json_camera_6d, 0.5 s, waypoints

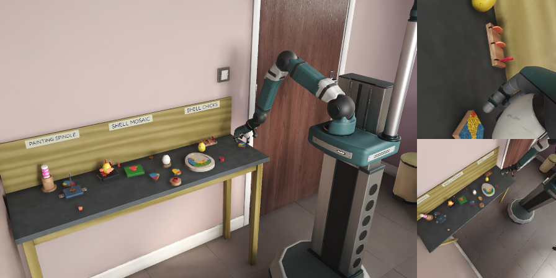R 197 16 2094, 15 68 71, -93 -15 33, 32, tips 15 15 125, 15 79 126, 6 44 74. Base. Camera 924, 0 -91 -42
{"arm": {"position": [0.197, 0.016, 2.094], "rotation": [-0.333, 0.714, -0.615, -0.932, -0.148, 0.332], "gripper": 0.032, "thumb": [0.015, 0.015, 0.125], "index": [0.015, 0.079, 0.126], "middle": [0.006, 0.044, 0.074]}, "base": [0.000, 0.000, 0.000]}

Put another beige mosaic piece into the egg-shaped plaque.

{"arm": {"position": [0.195, 0.031, 2.102], "rotation": [-0.383, 0.673, -0.634, -0.912, -0.167, 0.374], "gripper": 0.031, "thumb": [0.015, 0.015, 0.125], "index": [0.015, 0.078, 0.125], "middle": [0.006, 0.044, 0.074]}, "base": [0.000, 0.000, 0.000]}
